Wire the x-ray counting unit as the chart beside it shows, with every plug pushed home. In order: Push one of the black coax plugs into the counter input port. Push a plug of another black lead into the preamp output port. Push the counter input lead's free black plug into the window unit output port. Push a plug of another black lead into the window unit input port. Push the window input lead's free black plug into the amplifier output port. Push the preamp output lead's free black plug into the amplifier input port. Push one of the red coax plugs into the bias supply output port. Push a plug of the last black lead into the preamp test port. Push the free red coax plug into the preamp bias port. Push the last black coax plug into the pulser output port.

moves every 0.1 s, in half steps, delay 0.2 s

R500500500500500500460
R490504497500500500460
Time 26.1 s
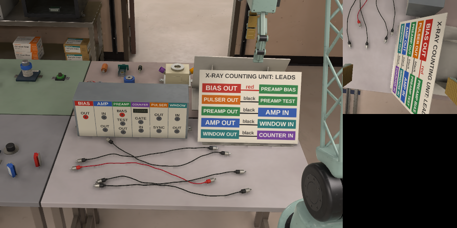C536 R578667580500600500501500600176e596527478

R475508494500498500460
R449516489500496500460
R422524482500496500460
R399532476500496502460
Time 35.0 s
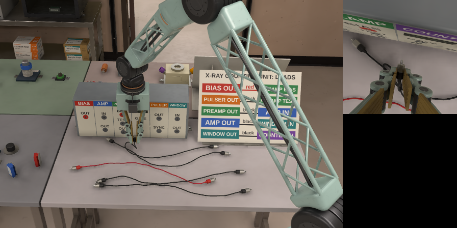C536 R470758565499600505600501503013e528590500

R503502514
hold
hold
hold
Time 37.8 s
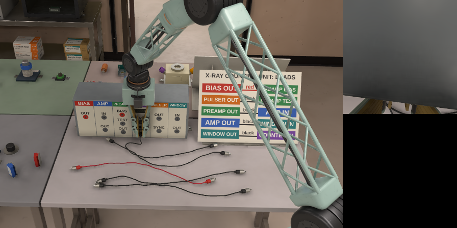C536 R473760576500600506600500499013e529594507

hold
hold
hold
R500500500500500500515
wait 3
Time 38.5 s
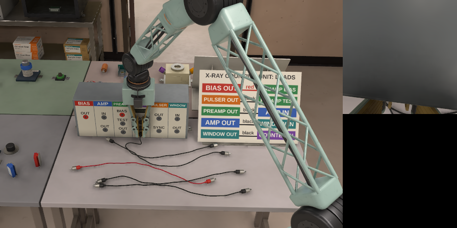C536 R473760576500600506600500499014e529594507

R500496498
R503484494498500500500
R515470488
R540462480
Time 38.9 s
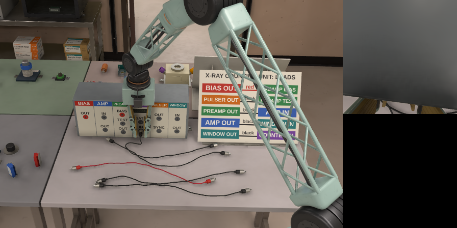C536 R473759576500600506600500499028e530593506

R563464472500504500500
R579472468498512500500
R583482470498524498500
R588492473498540498500
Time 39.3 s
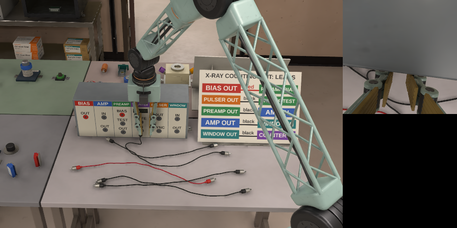C536 R481753572500600506600500498028e536587502

R590496475498554498500
R590498479498564498500
R591500481498568496500
R591502481498572496500
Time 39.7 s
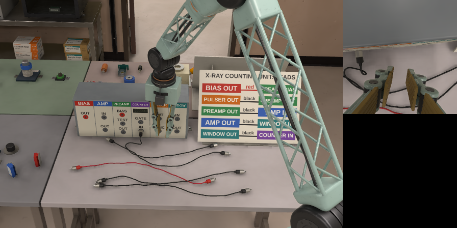C536 R501750565500600506594502466028e549577497

R591506483498570496500
R591508485498570496500
R591508487498570496500
R591512489498570496500
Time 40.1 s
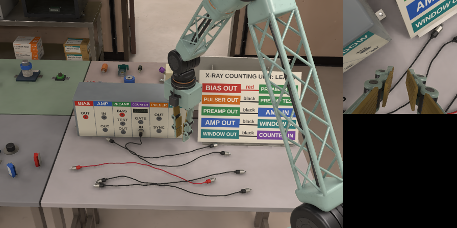C536 R520751561502600504565502424028e558573496

R592514491498570496500
R590516493500568496500
R588518495500562498500
R582522496500552498500
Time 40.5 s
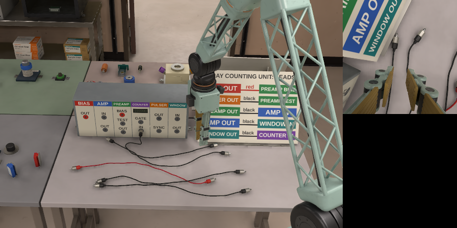C536 R537753559504600501526500403028e565572498

R568526501500538496500
R544526502500522496500
R522522502500508496500
R508512501500502496500
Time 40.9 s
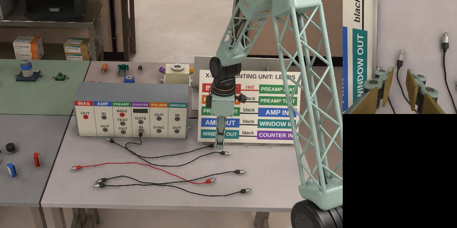C536 R554757558503600500487500401028e574572502

R500504500
hold
hold
R500508500
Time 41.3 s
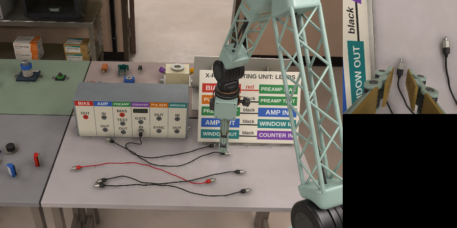C536 R557760558505600499483500401028e574573504

R500518500
R500524500
R500524500
R500522500
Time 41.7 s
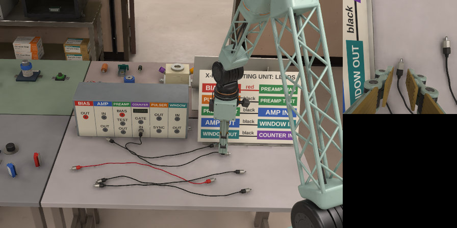C536 R557763558505600499483500401028e573575507

R500520500500500500472
R500512500
hold
hold
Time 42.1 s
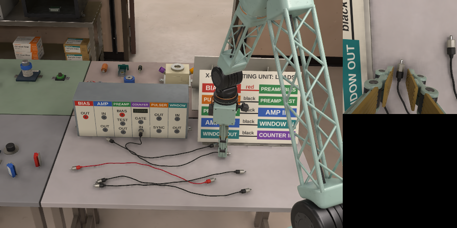C536 R557767558505600499483500401028e572577509

hold
hold
hold
hold
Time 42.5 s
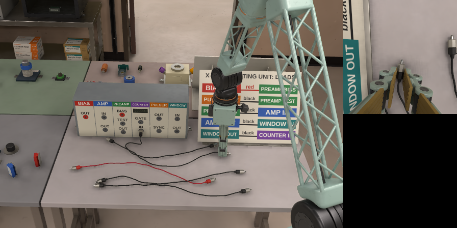C536 R557767558505600499483500401014e571577510

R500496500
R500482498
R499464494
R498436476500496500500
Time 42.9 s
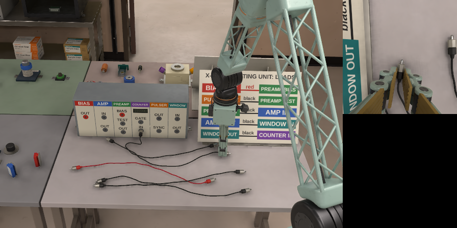C536 R557767558505600499483500401013e572576508

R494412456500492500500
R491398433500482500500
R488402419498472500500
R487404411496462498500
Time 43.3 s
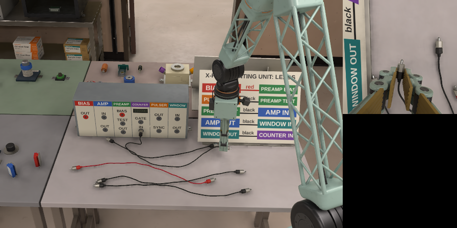C536 R556752552505600501487501401015e576565490

R489404409496454498500
R499408412494454499500
R512416418494460501500
R532438435494472501500
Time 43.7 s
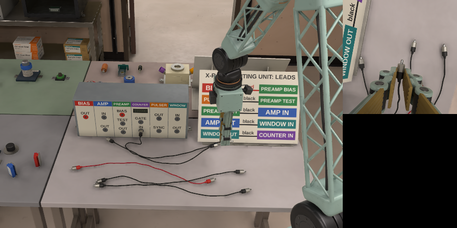C536 R554734535505600503512503401014e581555469

R545460449494484501500
R543482470494492499500
R532494483
R516502494
